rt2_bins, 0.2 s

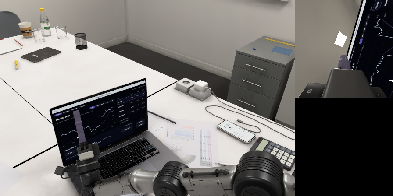R 583 -403 225, 25 -63 73, 27 -68 -68, 0. Camera 371 247 694, -1 -85 -53, -100 0 1

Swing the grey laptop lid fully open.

0 128 128 129 128 126 128 255
